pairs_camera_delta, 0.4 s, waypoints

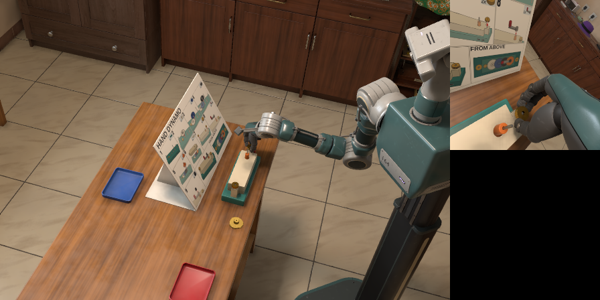R 94 -14 2004, -7 71 70, -25 -69 67, 17, tips 15 31 124, 24 63 125, 6 63 125, -9 40 58, -21 41 52. Base. Camera 1481, 6 -71 -70

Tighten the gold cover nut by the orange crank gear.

position x=+0 y=+0 z=+0 rotation rx=+0.0 ry=+2.9 rz=+2.2 grip=-15 thumb thumb_x=+2 thumb_y=+6 thumb_z=-2 index index_x=-1 index_y=-6 index_z=-2 middle middle_x=+0 middle_y=-3 middle_z=-1 ring ring_x=-1 ring_y=+2 ring_z=-1 little little_x=+0 little_y=+1 little_z=-1 | base forward=+0 left=+0 turn_left=+0.0
